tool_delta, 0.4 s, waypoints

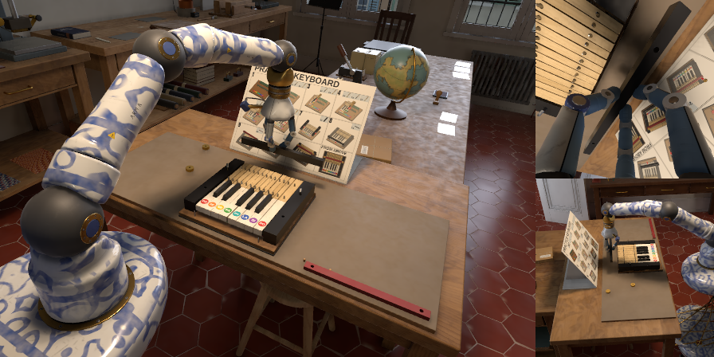R 47 469 895, 0 100 1, 47 -1 88, 19, tips 0 -14 147, 16 10 147, -16 11 147. Base. Camera 585, 3 55 84, 100 -5 0

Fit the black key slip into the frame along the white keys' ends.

R501356497502499503486t500515492i495490496m506489496 B500500500
